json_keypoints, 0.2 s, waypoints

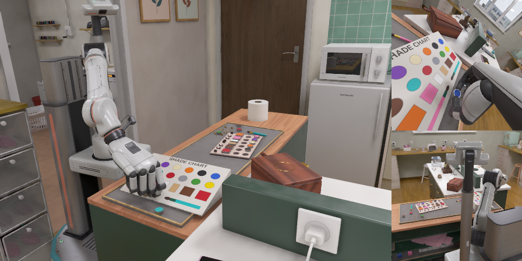R 567 -416 29, 0 0 -100, 99 -14 0, 8, tips 25 45 154, 25 86 156, 9 62 98, -14 57 88, -30 57 79. Base. Camera 1099 -1121 535, -42 85 -33, 90 43 -4
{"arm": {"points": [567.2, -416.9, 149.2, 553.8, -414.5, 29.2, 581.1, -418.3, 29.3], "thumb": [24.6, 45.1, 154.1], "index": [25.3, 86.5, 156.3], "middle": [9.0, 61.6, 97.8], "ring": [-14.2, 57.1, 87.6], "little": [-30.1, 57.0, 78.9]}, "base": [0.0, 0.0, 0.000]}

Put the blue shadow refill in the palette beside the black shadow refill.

{"arm": {"points": [583.0, -378.4, 177.5, 573.1, -376.5, 57.5, 592.9, -379.3, 57.5], "thumb": [25.2, 51.2, 151.9], "index": [26.5, 79.7, 154.0], "middle": [9.0, 61.6, 94.0], "ring": [-14.2, 58.2, 83.7], "little": [-29.6, 58.0, 76.0]}}
